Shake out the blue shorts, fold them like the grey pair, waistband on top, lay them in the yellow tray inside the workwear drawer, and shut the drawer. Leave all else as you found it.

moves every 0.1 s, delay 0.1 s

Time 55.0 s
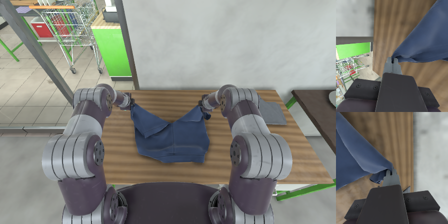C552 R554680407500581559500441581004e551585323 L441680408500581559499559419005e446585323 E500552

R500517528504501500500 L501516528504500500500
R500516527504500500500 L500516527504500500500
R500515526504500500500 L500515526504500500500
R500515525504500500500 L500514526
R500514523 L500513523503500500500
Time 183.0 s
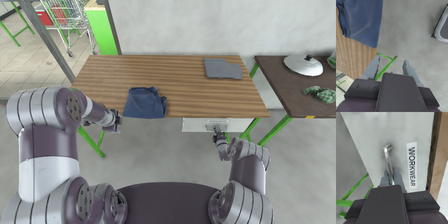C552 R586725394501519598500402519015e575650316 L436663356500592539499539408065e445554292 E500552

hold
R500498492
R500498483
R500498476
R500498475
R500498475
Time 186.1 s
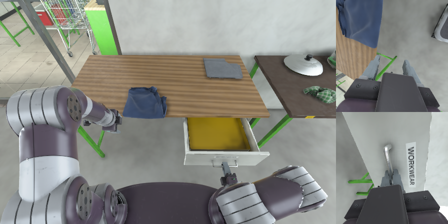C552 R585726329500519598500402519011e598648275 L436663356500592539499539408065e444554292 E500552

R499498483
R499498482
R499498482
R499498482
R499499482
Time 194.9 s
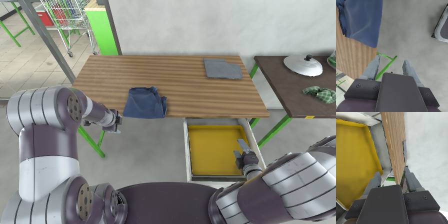C552 R585672334501535594501406535066e595585284 L436663356500592539499539408065e444554292 E500552

R457502528501500500500
R455503527
R454503525502500499500
R454503523
R454504521
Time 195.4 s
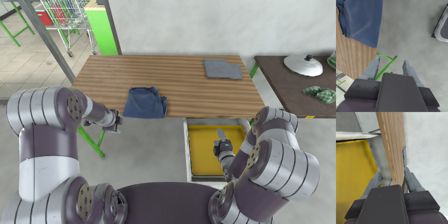C552 R560674350501533595500405533066e562589311 L436663356500592539499539408065e445554292 E500552

R455504520501500500509
R455504517502500500500
R456503515502500500500
R457504513502500500500
R458505512502500500500
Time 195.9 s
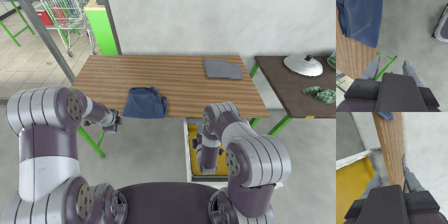C552 R539676360501530595501405530066e536591315 L436663356500592539499539408065e445554292 E500552

R458506511502500500500
R459507511502500499500
R460507510503499499500
R460507509503499500500
R461508509
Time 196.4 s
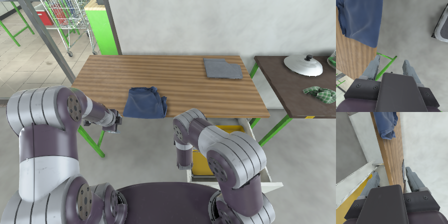C552 R516680367501526597500403526075e515597311 L436663356500592539499539408065e445554292 E500552

R461508509502500500500
R463507508502500500500
R464507507502499500500
R465507507
R466508507
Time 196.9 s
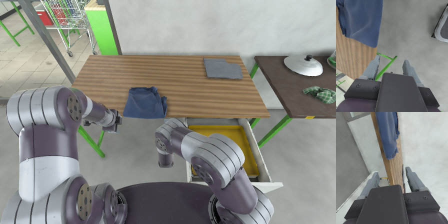C552 R494685372501521598500402521075e500606306 L436663356500592539499539408065e445554292 E500552

R467508506
R470508504500500500500
R482504502
R494501500
hold
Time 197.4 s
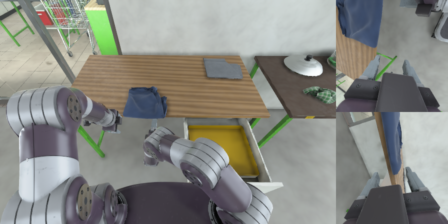C552 R480689375502521598500402521075e495611304 L436663356500592539499539408065e446554292 E500552

hold
hold
hold
R502498499
R503498499
hold
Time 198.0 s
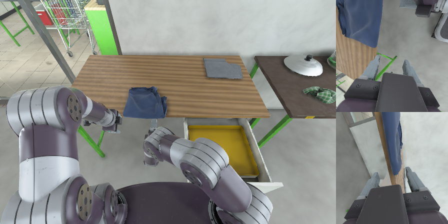C552 R480689375501522598500402522075e495611304 L436663356500592539499539408065e445554292 E500552

hold
hold
L500500500
L496503502501499502500
L488509506503498506500
L480515511505497510500
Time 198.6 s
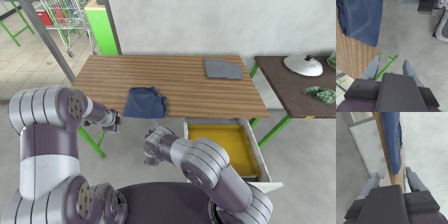C552 R480689375501521598500402521075e495611304 L435664357498592540499540408065e445555293 E500552

L474520516507496512500
L472523521511496514500
L474524524515497514500
L481523526519499513500
L490522527522501510500
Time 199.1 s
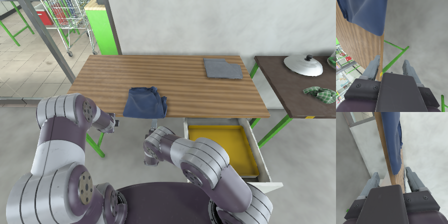C552 R480689375501522598500402522075e495611304 L420678369475578558493558419065e443573301 E500552

L502520525525504506500
L514518521527506501500
R501499500 L525515513526508496500
L532512505525510492500
L534508498523510490500
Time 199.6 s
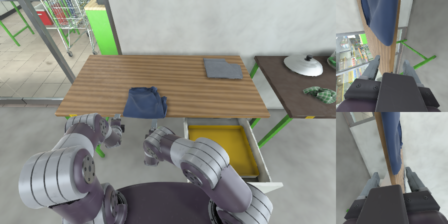C552 R480689375501522598500402522075e495611304 L428687379483545588487587453066e443596305 E500552

L532505493520509488500
L527502490516508488500
L521501490512507490500
L514500492507505494500
L506499496503502497500
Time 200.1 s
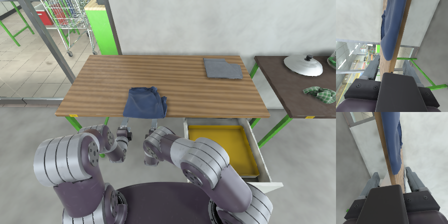C552 R480689375501522598500402522075e495611304 L439689375500524597499597476065e443607305 E500552

L502499498
Le492498529
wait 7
L502499500
Le494498530
Le493498529
